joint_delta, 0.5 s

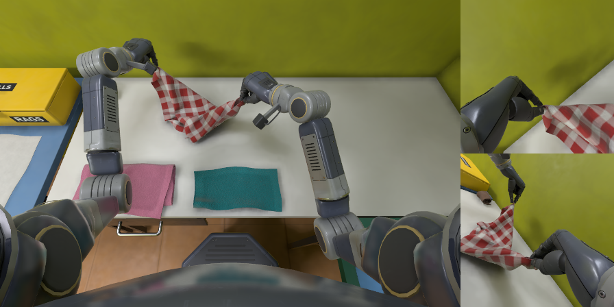R joints 21 19 -33 101 33 -57 -21, 551 -46 948, 36 26 -90, 72 53 45, 0, tips 16 44 124, 21 52 126, 5 48 125, -12 47 121, -28 49 110. L joints 22 38 -16 76 29 -56 -19, 685 252 959, 38 -8 -92, -90 18 -39, 0, tips 14 -40 125, 16 -53 126, 6 -45 62, -10 -43 56, -22 -42 51. Torso joints 598. Base. Head 0 62. Camera 98 0 1439, 47 0 -88, 0 -100 0

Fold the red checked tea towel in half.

R488487507562411459590500t502526488i498482493m500494497r500500500l500500500 L471531502350488599490500t502485496i502515494m500500500r500500500l501500500 B500500500 E500500
